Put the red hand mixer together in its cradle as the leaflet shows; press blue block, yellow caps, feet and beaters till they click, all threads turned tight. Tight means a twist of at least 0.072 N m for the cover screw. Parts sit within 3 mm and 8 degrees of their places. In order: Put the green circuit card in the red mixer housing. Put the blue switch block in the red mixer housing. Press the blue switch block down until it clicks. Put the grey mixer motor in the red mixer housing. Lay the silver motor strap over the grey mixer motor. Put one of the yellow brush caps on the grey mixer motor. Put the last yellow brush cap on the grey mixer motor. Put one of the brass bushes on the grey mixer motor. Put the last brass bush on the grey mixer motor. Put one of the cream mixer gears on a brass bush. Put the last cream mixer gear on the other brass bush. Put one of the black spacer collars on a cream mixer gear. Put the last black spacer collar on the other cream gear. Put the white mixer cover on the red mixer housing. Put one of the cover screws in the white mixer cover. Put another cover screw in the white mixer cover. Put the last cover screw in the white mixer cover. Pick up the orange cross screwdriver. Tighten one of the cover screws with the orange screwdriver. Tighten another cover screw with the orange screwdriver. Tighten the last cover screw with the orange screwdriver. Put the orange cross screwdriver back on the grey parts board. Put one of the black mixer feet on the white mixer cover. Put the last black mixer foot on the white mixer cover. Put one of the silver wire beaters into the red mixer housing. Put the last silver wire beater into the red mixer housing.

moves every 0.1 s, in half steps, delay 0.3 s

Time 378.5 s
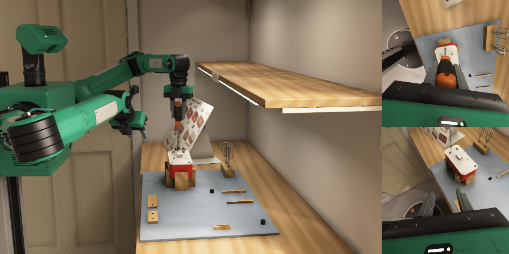C512 R451584603519565574597501475046e412553474 L484580672499600500596501472032e433532749

L497502502499526498500
L497502502500532497500e501504502
L497502502502532499500
L498502501500534500500
L498498501500492500500
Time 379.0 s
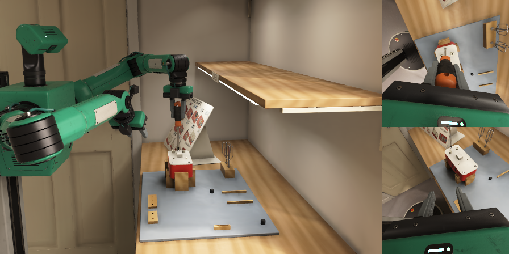C512 R450584603519565574597500475046e412553474 L484580672500600500592500461032e433532750

hold
hold
hold
hold
R514498527 L498484501
